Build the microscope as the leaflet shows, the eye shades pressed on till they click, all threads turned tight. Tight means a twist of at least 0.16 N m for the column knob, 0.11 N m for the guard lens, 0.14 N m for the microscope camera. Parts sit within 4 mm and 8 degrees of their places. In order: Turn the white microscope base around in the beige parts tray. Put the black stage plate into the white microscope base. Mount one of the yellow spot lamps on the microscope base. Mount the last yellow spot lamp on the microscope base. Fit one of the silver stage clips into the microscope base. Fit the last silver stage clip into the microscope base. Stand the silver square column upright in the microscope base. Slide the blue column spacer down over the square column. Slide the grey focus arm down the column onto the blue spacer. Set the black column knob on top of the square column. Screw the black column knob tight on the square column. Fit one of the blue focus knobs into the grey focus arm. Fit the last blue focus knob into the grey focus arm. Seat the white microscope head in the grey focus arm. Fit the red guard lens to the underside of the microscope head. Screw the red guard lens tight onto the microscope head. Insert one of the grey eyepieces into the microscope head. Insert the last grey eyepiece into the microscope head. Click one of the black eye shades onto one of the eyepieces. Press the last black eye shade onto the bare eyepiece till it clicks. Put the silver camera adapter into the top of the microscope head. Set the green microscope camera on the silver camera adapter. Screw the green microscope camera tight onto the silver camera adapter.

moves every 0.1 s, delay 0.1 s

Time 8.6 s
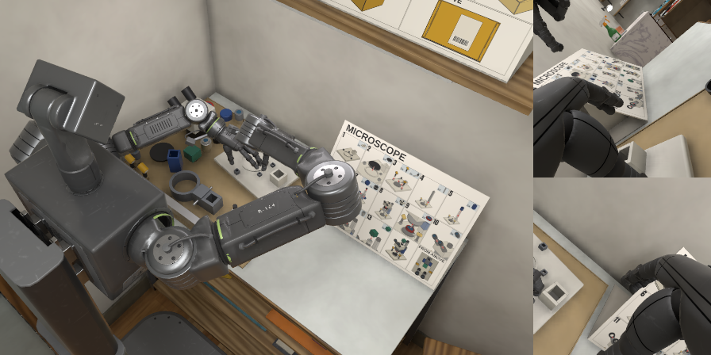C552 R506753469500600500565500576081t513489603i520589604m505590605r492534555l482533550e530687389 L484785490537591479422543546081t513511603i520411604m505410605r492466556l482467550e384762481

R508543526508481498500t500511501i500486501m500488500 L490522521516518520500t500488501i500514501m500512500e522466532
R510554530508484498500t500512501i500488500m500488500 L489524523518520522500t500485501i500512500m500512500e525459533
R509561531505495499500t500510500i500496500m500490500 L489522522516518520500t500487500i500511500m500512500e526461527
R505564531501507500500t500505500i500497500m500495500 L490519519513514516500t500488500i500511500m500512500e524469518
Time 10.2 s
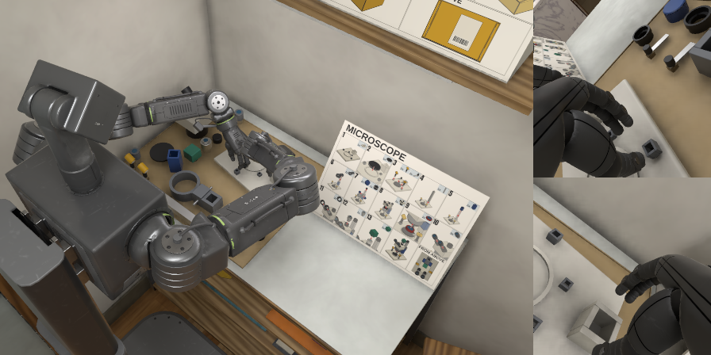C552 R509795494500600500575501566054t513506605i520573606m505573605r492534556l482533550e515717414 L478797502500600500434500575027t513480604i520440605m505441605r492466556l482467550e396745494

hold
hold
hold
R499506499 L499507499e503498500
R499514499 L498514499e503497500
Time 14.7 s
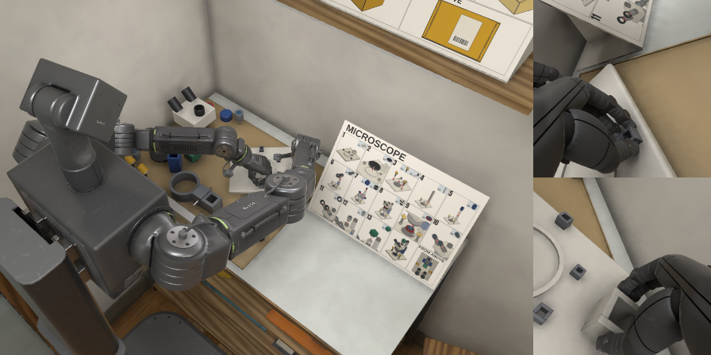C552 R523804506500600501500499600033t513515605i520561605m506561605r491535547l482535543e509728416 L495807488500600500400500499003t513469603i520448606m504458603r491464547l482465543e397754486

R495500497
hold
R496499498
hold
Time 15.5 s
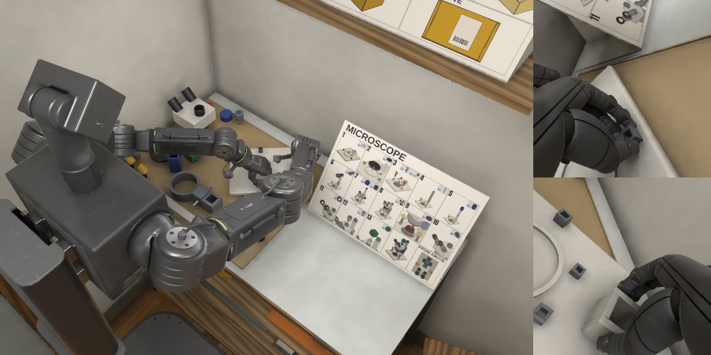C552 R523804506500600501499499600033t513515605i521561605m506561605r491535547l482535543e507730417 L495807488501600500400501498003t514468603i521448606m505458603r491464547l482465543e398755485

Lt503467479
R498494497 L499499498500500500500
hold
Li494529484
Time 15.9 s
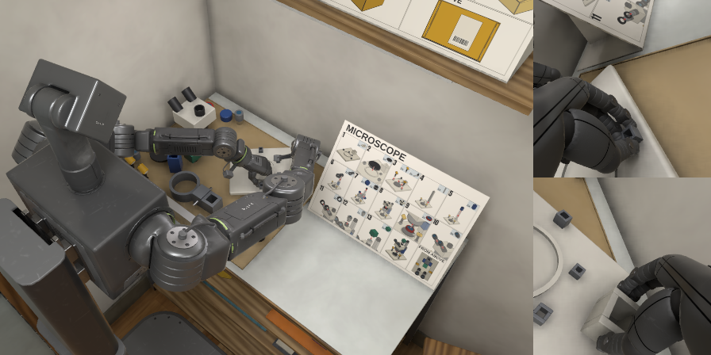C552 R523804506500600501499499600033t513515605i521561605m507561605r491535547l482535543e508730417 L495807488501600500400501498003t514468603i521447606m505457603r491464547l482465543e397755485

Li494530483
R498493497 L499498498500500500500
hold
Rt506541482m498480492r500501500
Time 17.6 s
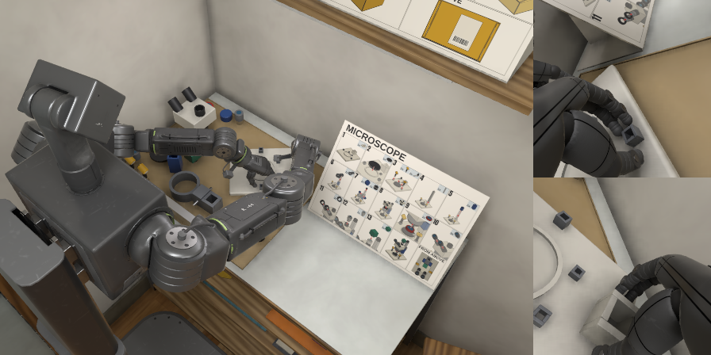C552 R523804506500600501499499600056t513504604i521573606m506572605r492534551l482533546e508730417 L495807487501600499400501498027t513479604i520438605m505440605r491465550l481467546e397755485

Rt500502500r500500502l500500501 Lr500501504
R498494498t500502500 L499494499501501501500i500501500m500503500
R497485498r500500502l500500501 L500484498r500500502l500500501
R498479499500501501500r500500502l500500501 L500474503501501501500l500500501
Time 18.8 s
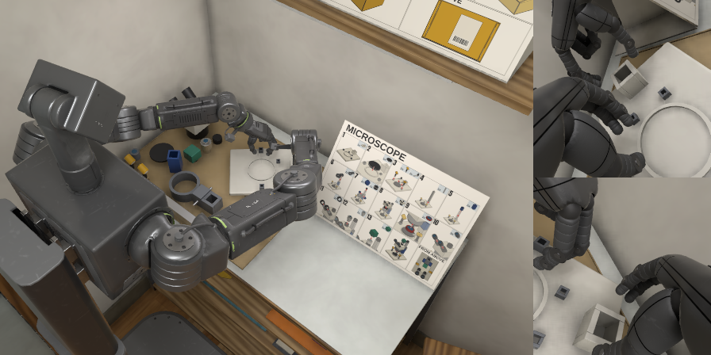C552 R522795506492600502517499598055t513506604i520573606m505573606r492534556l482533549e515721413 L496796514500600500400499499028t513481604i520441605m505440605r491466556l482467550e403744492

R499493495501519506500 L498502520
R499494495501522507500
R499496496500524507500 L499499501501500500500
R499497496500526507500
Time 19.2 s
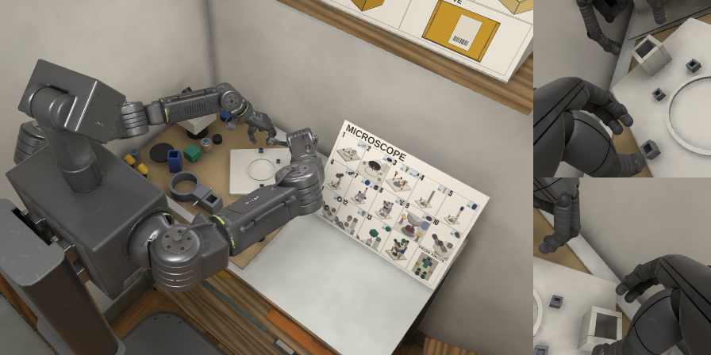C552 R522793505486599506538500593055t513506604i520573606m505573606r492534556l482533549e516715413 L496797524500600500400500499028t513481604i520441605m505440605r491466556l482467550e407742492

R498498496500529507500
R499498495501532507500
R499500495501536506500
R499501495501538505500
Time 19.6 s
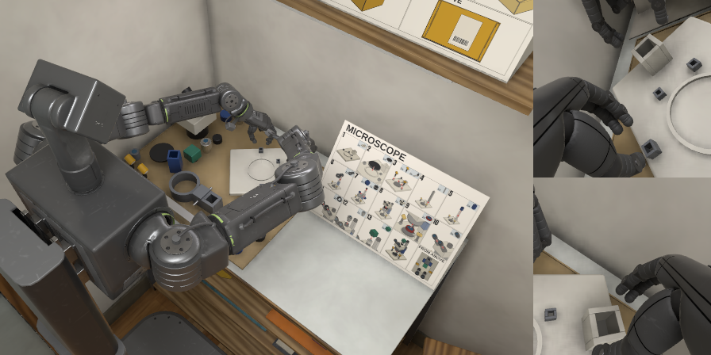C552 R522792504480597512566504575055t513506604i520573606m505573606r492534556l482533549e516713414 L496797524500600501400500499028t513481604i520441605m505440605r491466556l482467550e408742492

R498503495501540504500
R498504495502539502500
R499506496503539500500
R500506496504535497500
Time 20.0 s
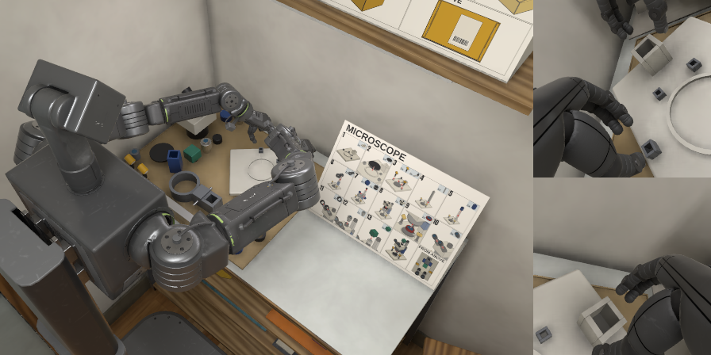C552 R522793503483596522592508538055t513506604i520573606m505573606r492534556l482533549e514715416 L496797524500600501400500499028t513481604i520441605m505440605r491466556l482467550e408742492

R500505497505528494500
R499503497504519493500
R500501498
hold
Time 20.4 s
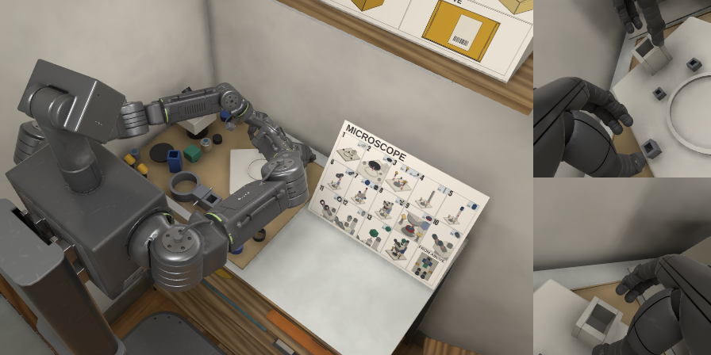C552 R523795502497595530600502504055t513506604i520573606m505573606r492534556l482533549e508719420 L496797524500600501400500499028t513481604i520441605m505440605r491466556l482467550e408742492

hold
hold
R499507501 L499506498
R499514503 L499514498
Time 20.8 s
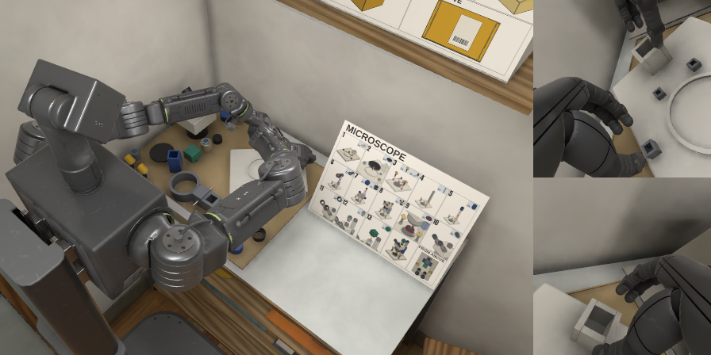C552 R523795502500595531600500501055t513506604i520573606m505573606r492534556l482533549e507720421 L496797524500600501400500499028t513481604i520441605m505440605r491466556l482467550e408742492

R499519505 L499519498
R500518505 L499519498500501499500
R500515504 L498516498
R500512502 L499512497
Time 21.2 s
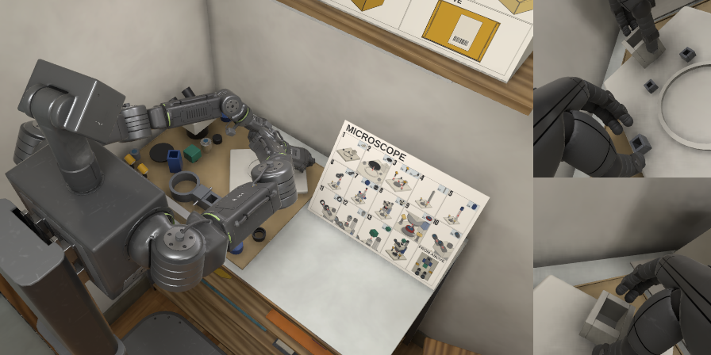C552 R523802504500595531600500501055t513506604i520573606m505573606r492534556l482533549e503724423 L496804524500600500400500500028t513481604i520441605m505440605r491466556l482467550e409743490

R500507501 L499508498
R500505500t500504501i500498500m500497500 L499504498t500499500i500502500m500503500
Rt500506501i500496500m500495500 Lt500496500i500504500m500505500
Rt500505500m500495500 Li500505500
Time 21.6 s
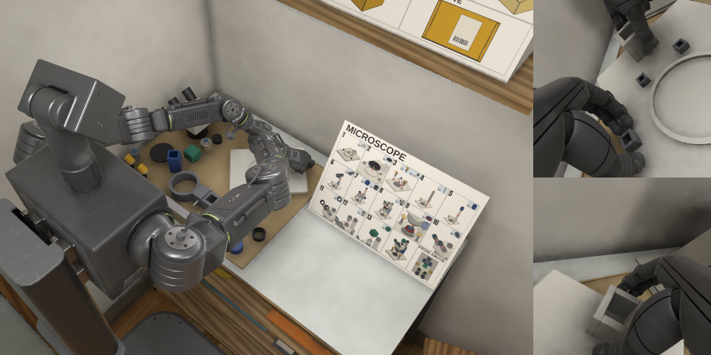C552 R523805505500595531600500501052t513508605i520572606m505572606r492534556l482533549e500728424 L496807524500600500400500500026t513480604i520441605m505441605r491466556l482467550e411744488

R499499499i500496500m500495500 Li500505500m500505500
Rt500503500i500496500m500494500 Lt500497500i500505500m500505500
Rt500504500i500495500m500494500 Lt500497500i500505500m500505500
Ri500495500m500494500 Li500505500m500505500
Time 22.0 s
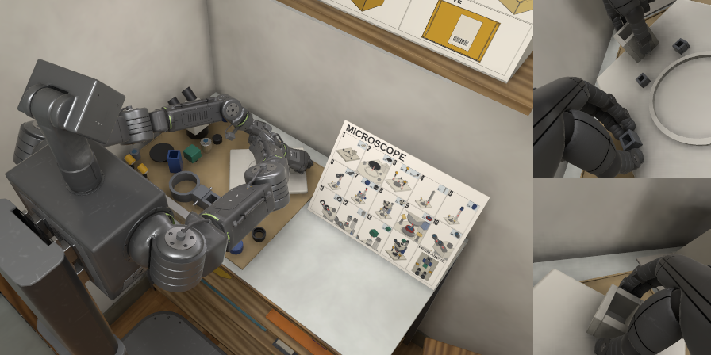C552 R523805505500595531600500501041t513512605i520567606m505565606r492534556l482533549e499728424 L496807524501600500400501500016t513476604i520447605m505448605r491466556l482467550e411744488

Rt500504500i500495500m500500499 Lt499497500i500505500m500505500
Rt499500500i500495500 Lt499501500i500505500m500505500
Rt500508498i500496499m500494498 Lt500494499i499503499m500503499
Rt502524493i499489497m500486496r500500498l500500499 Lt502478492i498510496m500509495r500500498l500500499
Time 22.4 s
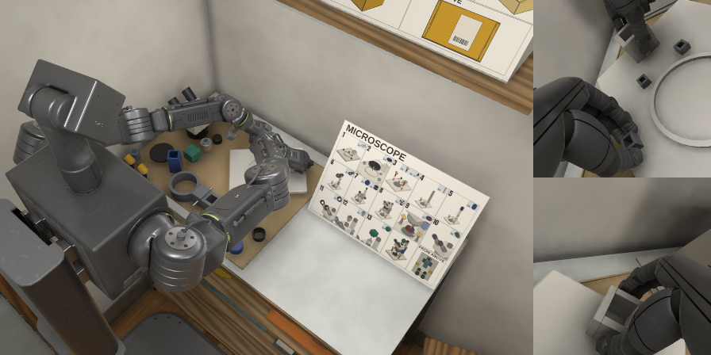C552 R523805505500595531600500501038t513514605i520563606m505565605r492534556l482533549e499728424 L496807524501600500400501500012t513476605i520451606m505452606r491466556l482467550e411744488

Rt504538486i498482495m499480494l500500498 Lt505465482i496516492m499515490l500500498
R500497498t505540483i498481494m499480492r500500497 Lt505462479i496518491m499516490r500500497
R500490498t505540483i498480494m499479492l500500498 L500495498t505462479i497519491m498517490l501500498
R500486498r500500498l501500498 L500493498t504463479i499519490r500500498l501500498
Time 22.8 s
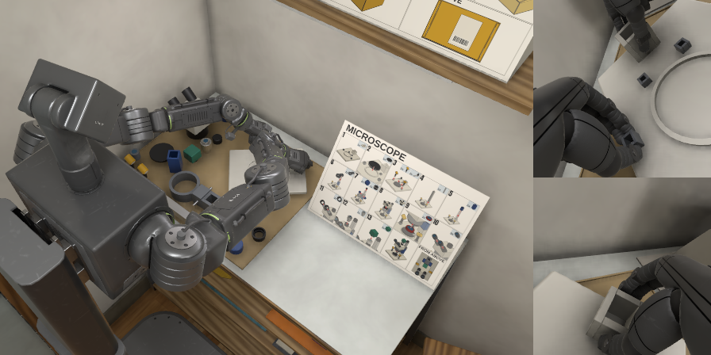C552 R523805505500595531600500501033t512516604i519562605m505562605r492534553l482533548e499728424 L496807524500600500400500500008t514473604i519452605m505453604r491466553l482467548e411744488

R500485498r500500498 L500493497i496519491r500500498
Rt506540482r500500498l500500498 L499494496500499500500r500500498l500500498
R500490500501496500500e502494502 L497495494500495500500
R502493504501491500500t506541482r500500498l500500498 L495497493500490500500r500500498l500500498
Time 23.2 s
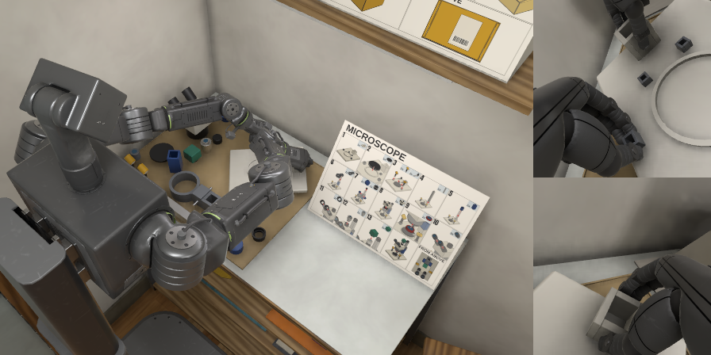C552 R523803505500595531600500501033t511516605i519561605m505562605r492534551l482533545e501726423 L496806524501600500400501499008t514474604i519453605m506453605r492467551l482467546e410744489

R502493508501485500500 L492497491500486501500
R502493510500481500500r500500498l500501499 L490497488500482501500
R502493511500478500500 L490497484500479500500r500499498l500499499
R503493511501477501500 L492497482500477500500
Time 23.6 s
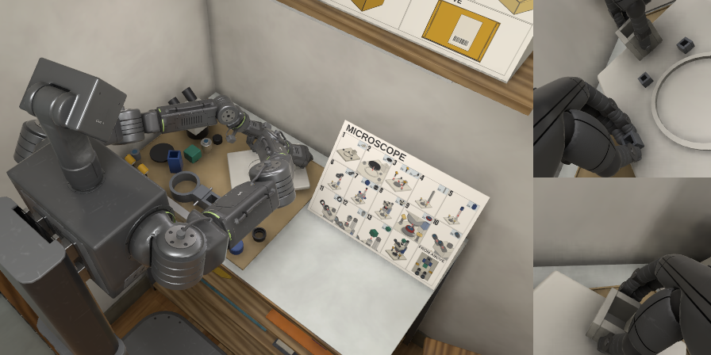C552 R523803509495595530598499518033t512515605i518561605m504561605r492534549l482534544e502725423 L493806523500600500402500482008t513473604i518453605m506453605r492467550l482467544e404747490

R502493510501475501500 L493497480500476500500e487510497
R502493508501475500500r500501499l500501499 L495498477500475500500
R499493505501474500500 L494498473500475500500
R496493502501475500500 L493497470500476500500
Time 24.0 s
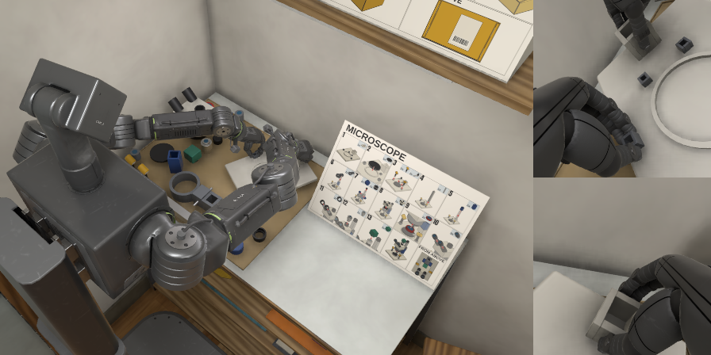C552 R523803513487595527589500545033t511515605i518561605m504561605r492534548l482535543e503726422 L491806517500600501411500455008t513473604i518453605m506453605r492466548l482466543e397751489

R492492500501476501500 L491497470500477500500
R489493499501478500500r500501499e504498498 L490497472500478500500
R487493500501481500500 L490497476500481500500
R487494500501484500500 L491498480500484500500
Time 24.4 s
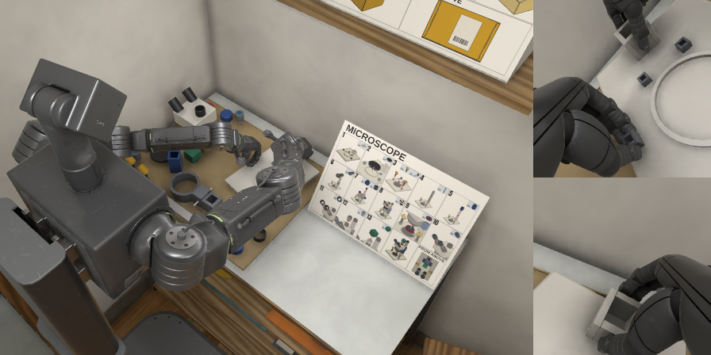C552 R521803514479595523574500568033t511515605i519560605m505561605r492535547l482535543e505727420 L488806509500600501426501432008t513473604i518452605m506453605r492466548l482466543e395756485

R491498499 L494499485499490500500
R495502498500495501500 L498501489
R499504497 L500502493t504464479m498518489r500499499l500499499
R499502497 L501502495
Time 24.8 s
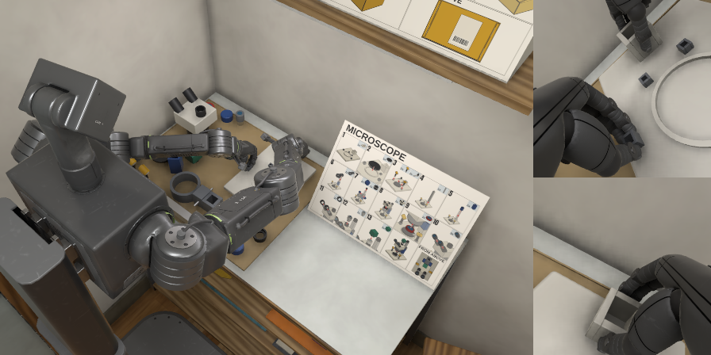C552 R518805514477595520566500575033t512515605i519561605m505561605r492535547l482535543e505728420 L486807506500600500435500424008t513473604i518452606m506452605r492466548l482466543e394759482

R499499497
hold
hold
hold
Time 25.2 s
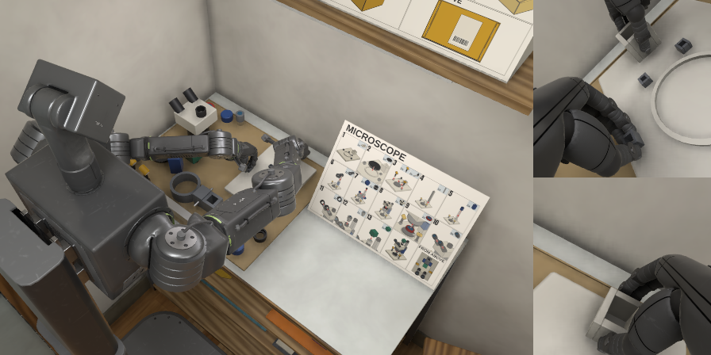C552 R518805514476595520565500576033t512515605i519561605m505561605r492535547l482535543e503729421 L486807505500600500435500424008t513473604i518452606m505453605r492465547l482465542e394760481

hold
Rt503523494i500491498m500490497 Lt501480492i499510496m499510495
Rt500499500i500499500m500499500 Lt499500500i500501500m500501500
Ri500501500m500501500 Lt500501500i500499500m500499500
Rt500499500i499501500m500501500 Lt500501500i500499500m500498500
Rt500499500i500502500m500502500 Lt500501500i500498500m500497500
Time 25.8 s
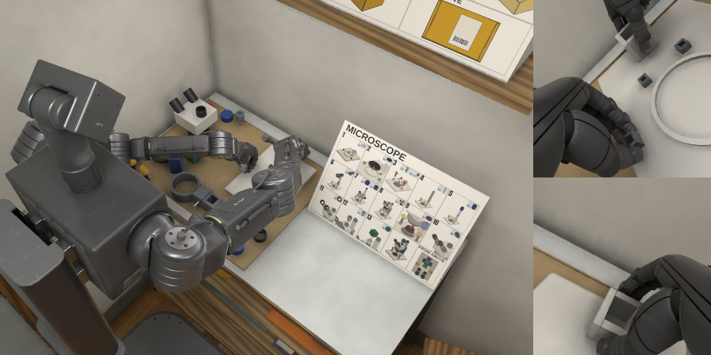C552 R518805514476595520565500576037t511512605i519562605m505562606r492535547l482535543e503729421 L486807505500600500435500424012t514475604i519450606m505452605r492465547l482465542e394760481

Rt500499500i500503500m500503500 Lt500502500i499497500m500497500
Rt501492499i500509500m500508500r500500502l500499503 Lt499507500i500491500m500490500r500501503l500501503
Rt501491499i501512500m500511500r500499503
Rt501494500i501508500m500507500r500499506l501498505 Lt499504500i501493500r500501506l500502505
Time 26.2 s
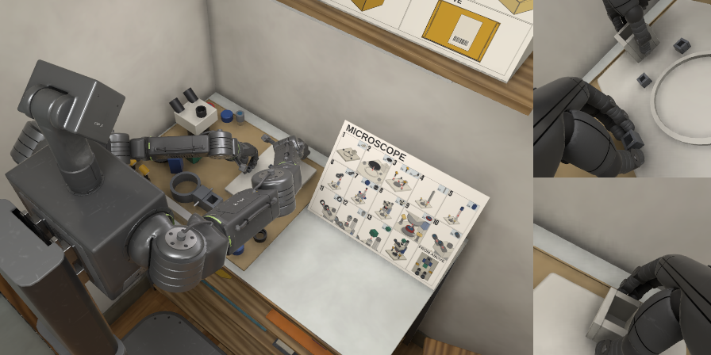C552 R518805514476595520565500576047t512508604i519568605m505568606r492535548l482535544e503729421 L486807505500600500435500424021t513479604i518445606m505445605r492466549l482465544e394760481

Rt501499500i501503500l500499503 Ll500501502
Ri500499500l500500502 Li501499499
Ri500499500r500500502l500500501 Lr500500502l501500501
R501492496t500501500l500500501 L499492499r500500502l500500502
R504480494r500500502l500500501 L499480499t500499500
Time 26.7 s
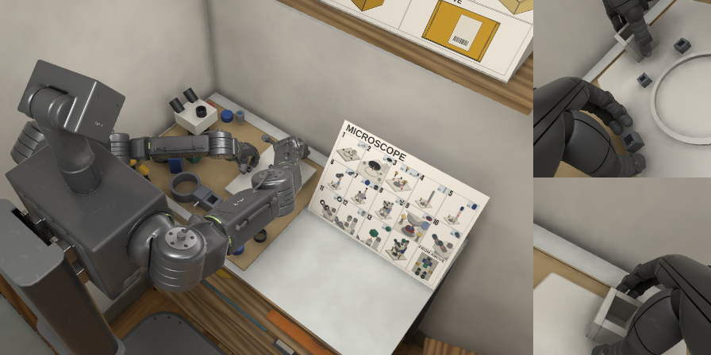C552 R518805514476595520565500576055t513505604i520573605m505573606r492534553l482534548e503729421 L486807505500600500435500424028t513482604i519440605m505440605r492466554l482467547e394760481

R506468487501499499500l500500501 L501473498501500496500l500500501
R505460478502498499500l501499502e539463477 L503474496501501489500l501500502
R501461462 L503482493501501480500
R495466446501497500500 L502488492501502472500
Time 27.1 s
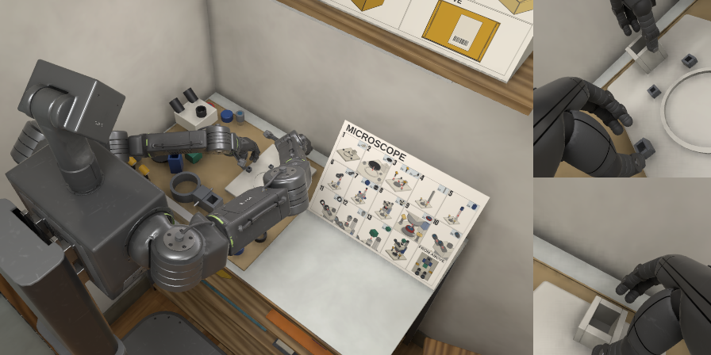C552 R520797511477595521565499576055t513506604i520573605m505573606r492534555l482533549e512722416 L487800504504600501435503424028t513481604i520440605m505440605r492466555l482467549e393759483

R489474433 L498490490502500466500
R485483426500499501500 L491487490504498462500
R485492429e528495443 L479482489507495460500
R488497440498502502500 L467477489509492461500
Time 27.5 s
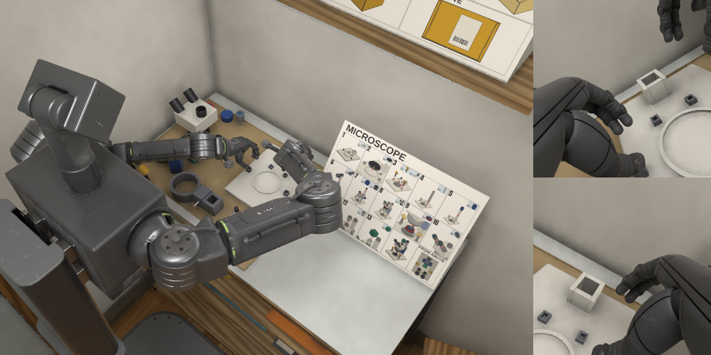C552 R517787491477595522563497577055t513506604i520573605m505573606r492534555l482532550e527713397 L488796502539592502440528425028t513481604i520440605m505440605r492466555l482467550e380764478

R491499458 L453472491511489464500
R495500477498502501500 L442468493512485469500e455524414
L432467496514483478500e462516409
L428468498516481487500e469507411
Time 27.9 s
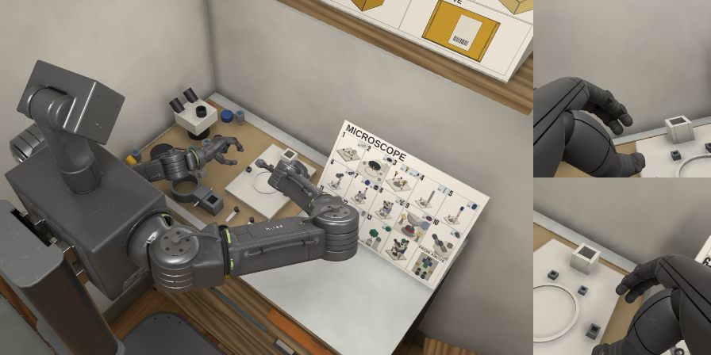C552 R514787475476595521565499576055t513506604i520573605m505573606r492534555l482532550e532712384 L475785500573566518467556424028t513481604i520440605m505440605r492466555l482467550e362774456

L427473501519480498500e474499422
L430479503522480509500e476493438
L441488505523482518500
L455497506522485524500
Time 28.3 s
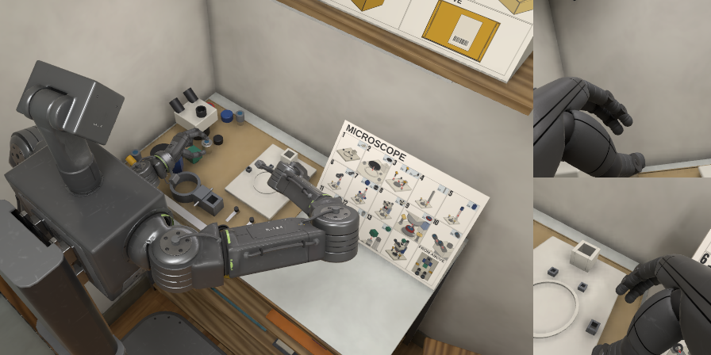C552 R514787474476595521565500576055t513506604i520573605m505573606r492534555l482532550e532712384 L451775501571554546488573433028t513481604i520440605m505440605r492466555l482467550e351774430

L471504506518488525500
L484508505513491521500
L492507503509494515500
hold
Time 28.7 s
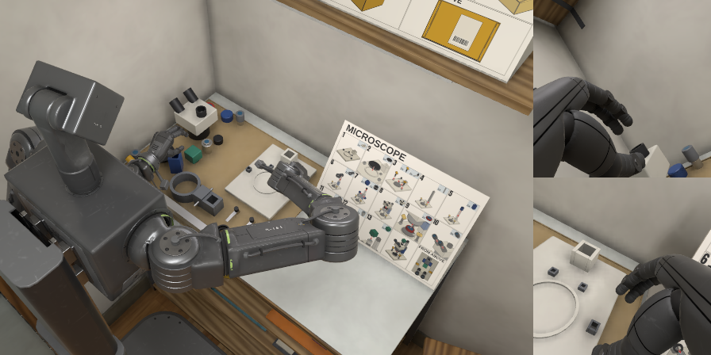C552 R514787474476595521565500576055t513506604i520573605m505573606r492534555l482532550e532712384 L438775504547557568475582448028t513481604i520440605m505440605r492466555l482467550e346772424

hold
hold
R499499499
hold
R499498499 L499498500
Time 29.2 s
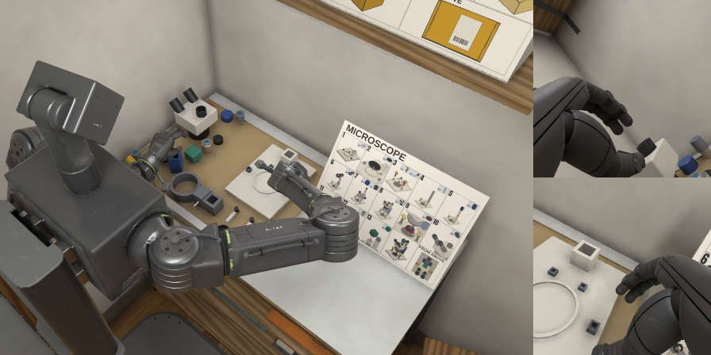C552 R514787474476595521565500576055t513506604i520573605m505573606r492534555l482532550e532712384 L437776504541557571471582451028t513481604i520440605m505440605r492466555l482467550e347772424

R499493499e500493501 L499494499e499493503
R499486499e500486501 L499487499e499486503
R499478499e500478501 L499479499e500478502
R499472499e500474500 L499472499e500475502
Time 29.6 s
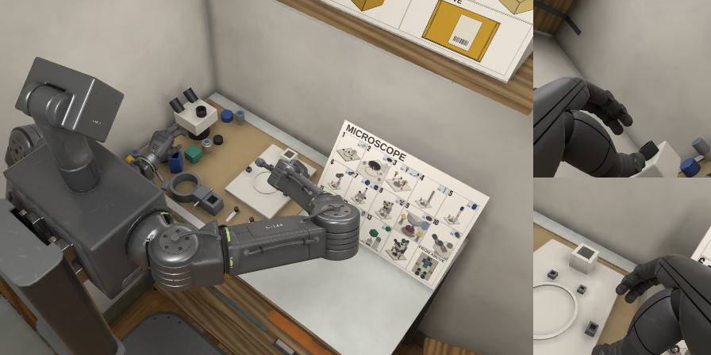C552 R514784474476595521565500576055t513506604i520573605m505573606r492534555l482532550e532710383 L437774504541557571471582451028t513481604i520440605m505440605r492466555l482467550e346770424

R499468500e500471500 L499468499e500474503
R499469500e500472500 L500469500e500474502
R499470500e500472500 L500470500e501474502
R499472499e500473500 L500472500e501474501
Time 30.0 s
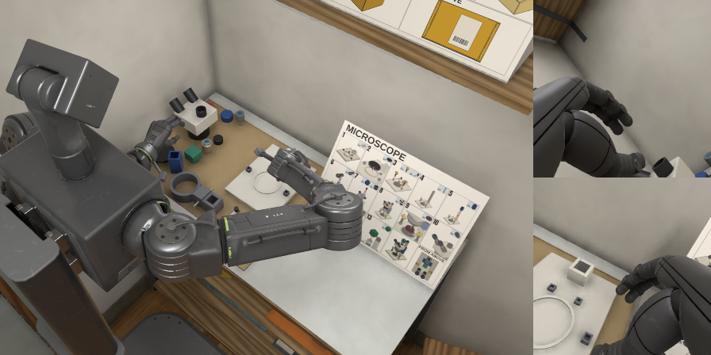C552 R514774474476595521565500576055t513506604i520573605m505573606r492534555l482532550e533701383 L437764504541557571471582451028t513481604i520440605m505440605r492466555l482467550e346762425

R500473499e500473500 L499472499e500474500
R499473499e500474500 L499473499e500474500
R499474499e500474501 L499474499e500474500
R499474499e500475501 L499475499e501474500
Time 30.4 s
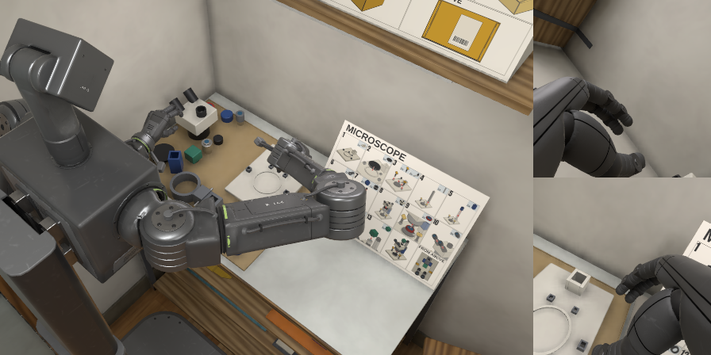C552 R514764474476595521565500576055t513506604i520573605m505573606r492534555l482532550e533691383 L437754504541557571471582451028t513481604i520440605m505440605r492466555l482467550e346753425

R499474499e500474501 L499475499e501474500
R499473500e500474501 L499474499e501474500
R499473499e500474501 L499473499e501474501
R499475499e500475501 L499474499e501474501
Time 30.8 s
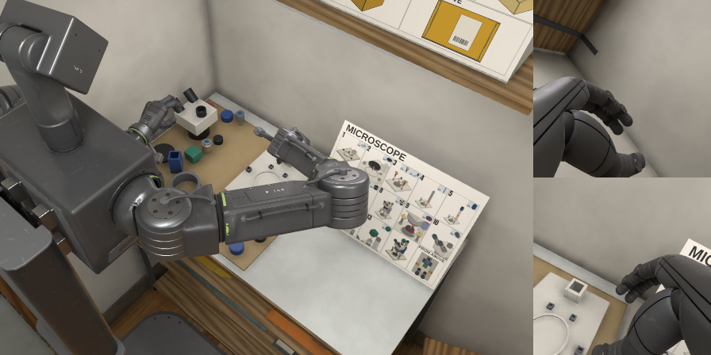C552 R514755474476595521565500576055t513506604i520573605m505573606r492534555l482532550e533682383 L437745504541557571471582451028t513481604i520440605m505440605r492466555l482467550e346744425

R499479499e499477501 L499478499e501474499
R500485499e499483502 L499486500e502480499
L500493500
hold
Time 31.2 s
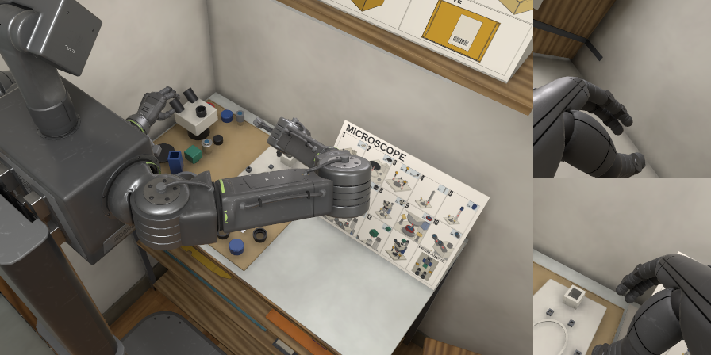C552 R514749474476595521565500576055t513506604i520573605m505573606r492534555l482532550e532674383 L437739504541557571471582451028t513481604i520440605m505440605r492466555l482467550e346735425

R499499500
L499499499
hold
hold
